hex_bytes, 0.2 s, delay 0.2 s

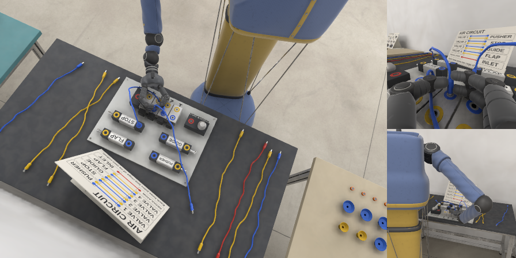R -69 1172 500, 9 9 -99, -100 0 -9, 5, tips 0 -17 158, 15 7 160, -15 13 159. Base. Camera 1251, 10 94 32, 99 -10 0

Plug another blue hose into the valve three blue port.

7AD7FE807800800800FFF800800800800800800800800800800800800
